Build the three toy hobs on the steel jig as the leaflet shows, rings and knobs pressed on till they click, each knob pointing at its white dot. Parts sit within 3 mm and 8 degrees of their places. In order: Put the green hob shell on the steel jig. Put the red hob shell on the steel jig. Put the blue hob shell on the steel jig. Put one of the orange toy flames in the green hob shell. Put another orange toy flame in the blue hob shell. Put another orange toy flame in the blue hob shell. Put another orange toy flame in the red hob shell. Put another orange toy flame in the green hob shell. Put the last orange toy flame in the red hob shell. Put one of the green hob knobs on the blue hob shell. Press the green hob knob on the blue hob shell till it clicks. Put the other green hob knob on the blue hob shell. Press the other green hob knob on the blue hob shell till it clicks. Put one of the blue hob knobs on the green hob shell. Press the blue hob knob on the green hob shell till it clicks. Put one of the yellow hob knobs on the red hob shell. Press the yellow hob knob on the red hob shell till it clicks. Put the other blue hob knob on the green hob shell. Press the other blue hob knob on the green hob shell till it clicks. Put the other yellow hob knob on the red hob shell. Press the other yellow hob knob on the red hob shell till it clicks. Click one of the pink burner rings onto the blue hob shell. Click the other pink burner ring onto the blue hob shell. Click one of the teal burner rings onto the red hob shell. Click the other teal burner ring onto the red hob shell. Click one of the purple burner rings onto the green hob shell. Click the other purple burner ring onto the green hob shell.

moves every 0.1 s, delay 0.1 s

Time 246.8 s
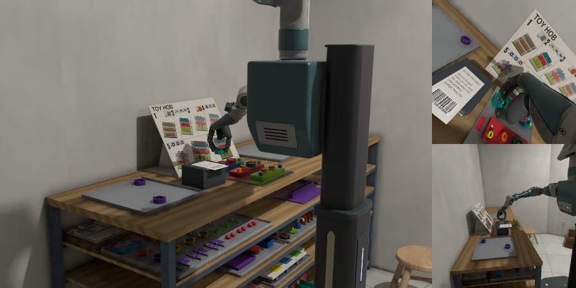C511 R502586687500600500415500553034t515521624i525570626m506570625r490543556l478542551e602525654

R541522518500506500500
R533523514500505500500
R522521509
R512515505501501500500
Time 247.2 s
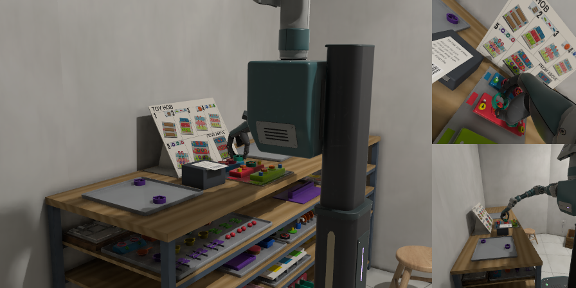C511 R519595695500600500419500559034t515521624i525570626m506570625r490543556l478542551e611522649

R504507501
R501501499
hold
hold
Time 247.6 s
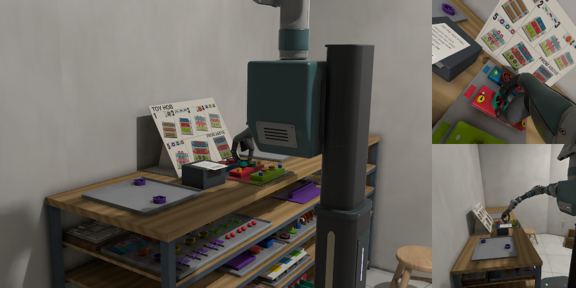C511 R522599697500600500420500560034t515521624i525570626m506570625r490543556l478542551e612522649

R500502498
R501504498
R501506498
R500507498
R500507498
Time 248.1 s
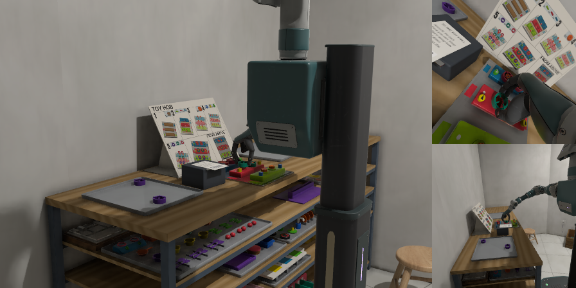C511 R522601697500600500420500560034t515521624i525570626m506570625r490543556l478542551e611522649

R500506498
R500504498
hold
Rt503522495i498488497m500492498
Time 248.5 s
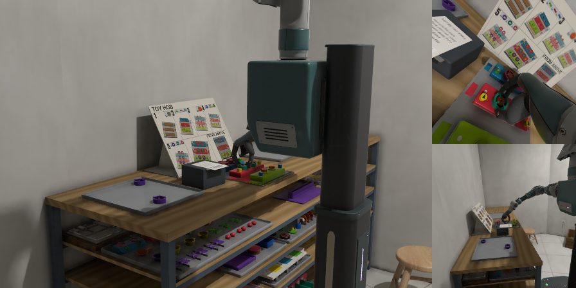C511 R522604697500600501420500560034t514521624i524570626m506570625r490543556l478542551e611523649

Rt503525493i498487496m500491497
Rt504531490i497484495m500488495
R500502498t505535488i497481495m499485495
R500504498t505536487i497481494
R500507498
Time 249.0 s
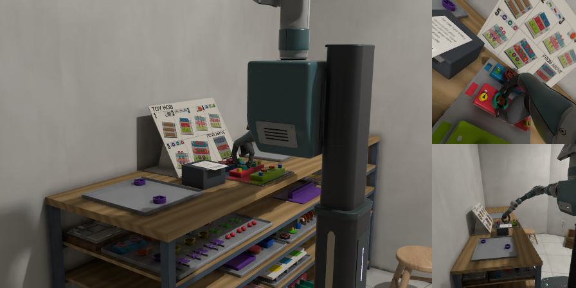C511 R522604697500600501420499560033t515522624i524570626m506569625r490543556l478542551e611523649

R500509498i498480494m500485494
R501512498
R501515498
hold
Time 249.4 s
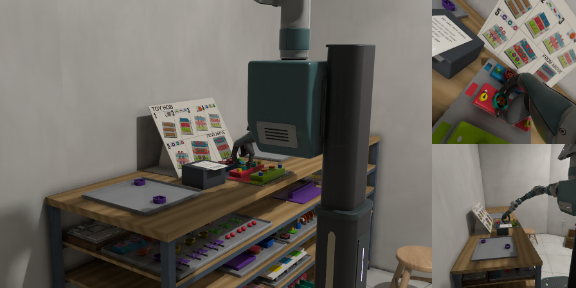C511 R522604697499600501420498560033t515521624i524569625m506569624r490543556l478542551e610523649

hold
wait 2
R500507497
R500502497
R500498498
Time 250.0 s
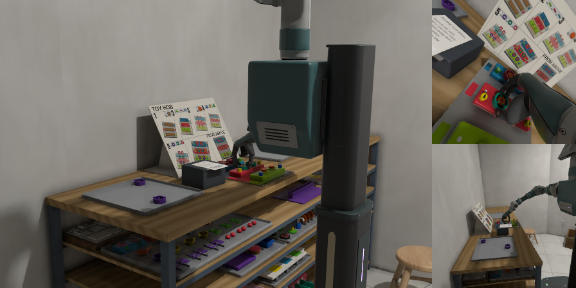C511 R522604697499600501420499560033t515521624i524569625m506568624r490543556l478542551e610524649

R500495497
hold
Rt502529492i498485496m500489496
Rm500488496
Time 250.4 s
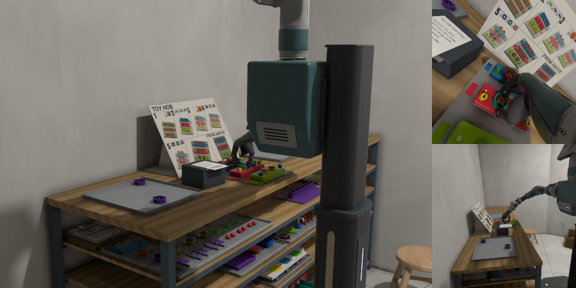C511 R522604697500600500420500560033t515521624i524570625m506569624r490543556l478542551e611523649

Rt503532490i498483495m500486495
Rt502526492i498486496m500489496
Rt501509498i499495499m500496499
R499500498t500499500i500501500m499500500
Rt500498500i500501500m500501500
R500500498t500499500i500502500m500502500
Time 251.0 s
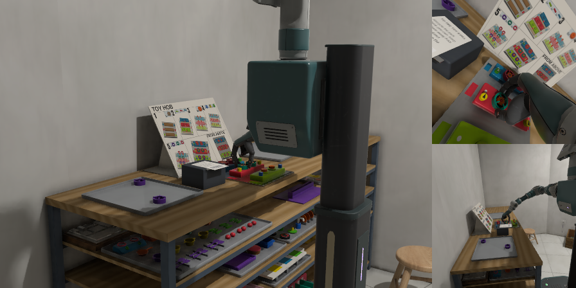C511 R522604697500600500420500560037t515519624i524571626m506570625r490543556l478542551e611523649

Rt500498500i500502500m500502500
Rt500495500i500505500m500506500r500499501l500499501
R500499498t500493500i500507500m500508500r500499502l500500503
R500497498t500496500r500498506l500499504
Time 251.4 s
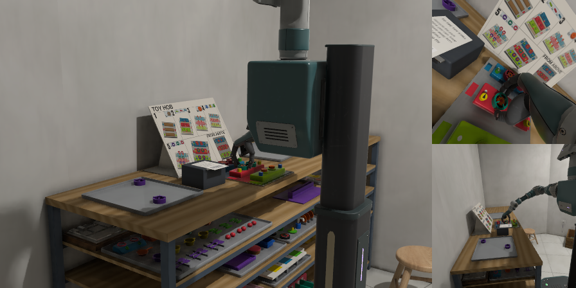C511 R522604697500600500420500560045t515516624i524576626m506575625r490543556l478541552e611523649

R500486498r500499504l501497504
R497475496t500501500r500498506l501498505
R488470485r500499505
R477471472
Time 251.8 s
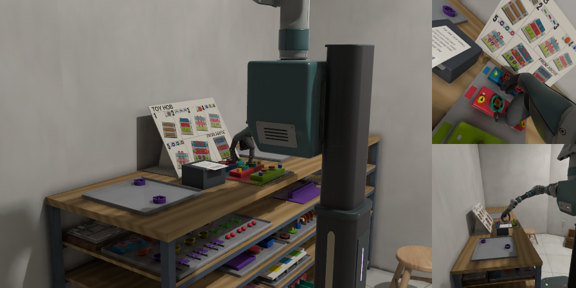C511 R521597695500600500420500560052t515513624i524580626m506580625r490540563l479539557e612522648

R470474464r500500502l500500502
R468479461
R467484460e483506511
R466489459e478507512
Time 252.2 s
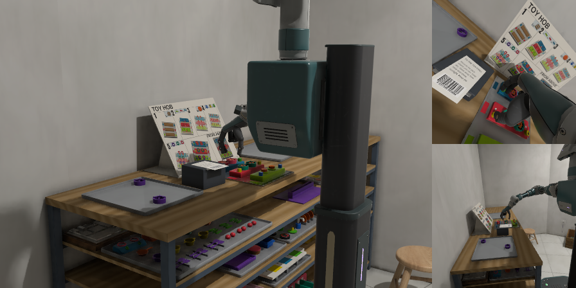C511 R509587681500600501420500560051t515514624i524580626m506580625r490540566l478539560e610523650

R465494458e474509513
R466498457e470512513
R465499458500499500500e465512513
R465499458
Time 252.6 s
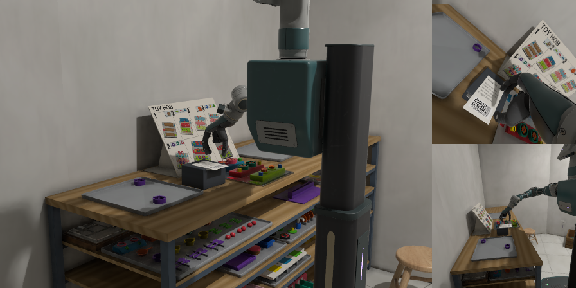C511 R494585663500600500420500560051t515514624i524580626m506580625r490540566l478539560e598527656

R465500457
R466501457
R466503458
R466505458e449514502
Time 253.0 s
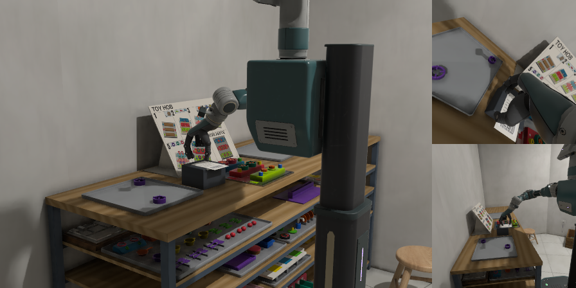C511 R479585645500600500419500559051t515514624i524580626m506580625r490540566l478539560e580533660

R467509458e449513499
R467511459500499500500
R467514460
R468516460
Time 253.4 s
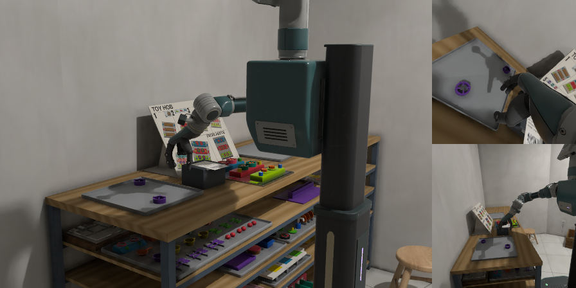C511 R464589628500600500419500559051t515514624i524580626m506580625r490540566l478539560e557540660

R470519462
R474522466e463516483
R482524477e476513487
R490522487
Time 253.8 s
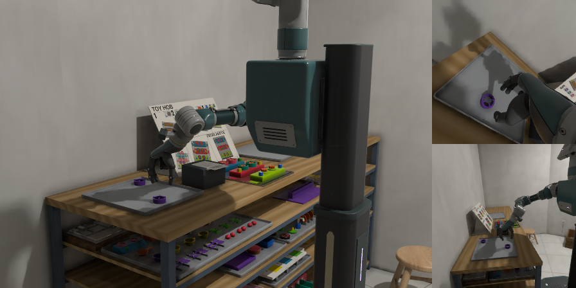C511 R452598613501600500419501559051t515514624i524580626m506580625r490540566l478539560e538548653

R497513495
R500504498
hold
R500500499501499500500
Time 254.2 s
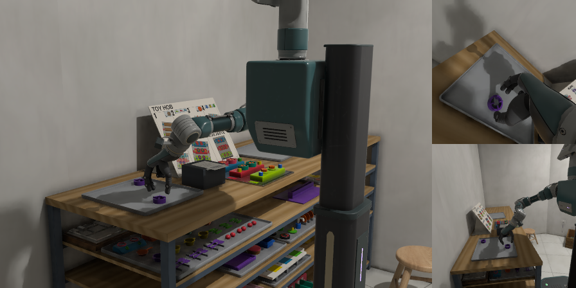C511 R450603612500600500419500559051t515514624i524580626m506580625r490540566l478539560e535551650

hold
R500499498500500500500
R501500498
R501506499
R501513499
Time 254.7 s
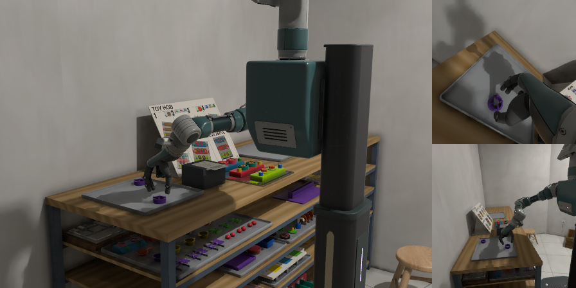C511 R450603612500600500419500558051t515514624i524580626m506580625r490540566l478539560e535551650

R501515499
R501513499
R500508499
hold
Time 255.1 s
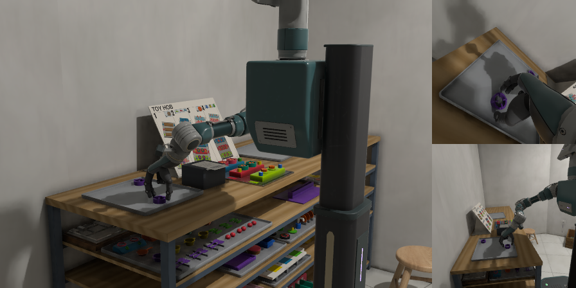C511 R451609612501600500419501558051t515514624i524580626m506580625r490540566l478539560e536554650

hold
hold
Rt500505500i499495500m500495500
hold
Rt500505500i500494500m500495500
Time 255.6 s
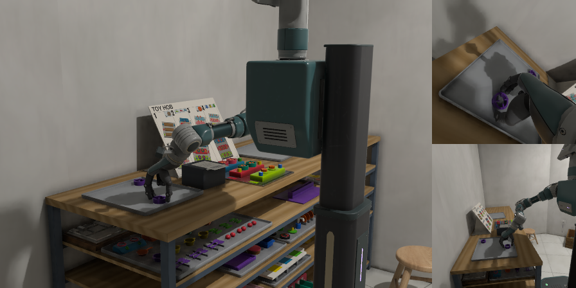C511 R451609612500600500419500558046t515516624i524577626m506577625r490540566l478539560e536554649

Rt500504500i500494500m500495500
Rt500504500i500494500m500495500
Rt500504500i500494500m500495500
Rt500499500i500499500m500495500
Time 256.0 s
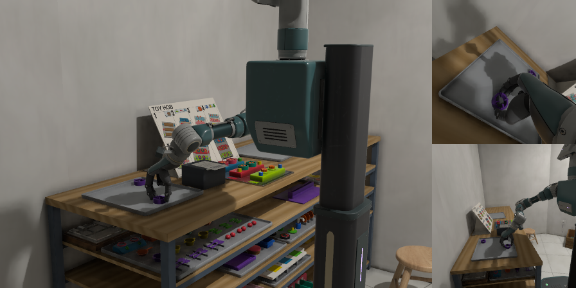C511 R451609612500600500419500558037t514519625i524571626m506571625r490540566l478539560e536554649

Rt501502500i500497499m501500500
Rt501512498i499493498m500497499r500500499l501500499
Rt502522495i499489497m500493497r500500497l501500497
Ri499490498
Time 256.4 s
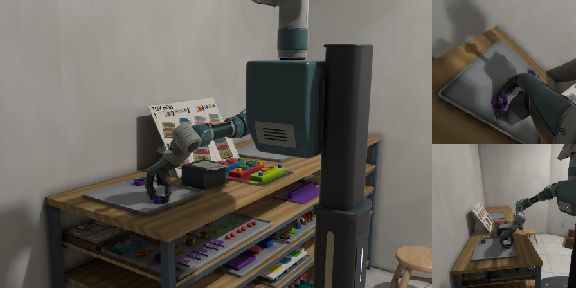C511 R451609612500600500419500558035t514520625i524570625m506570625r490540565l479539559e536554649

Ri499489498m500492498r500500497l501500497
R501492498r500500497l501500497
R501479499e498488504
R505468504i498488497m499492497r500500497l500500498
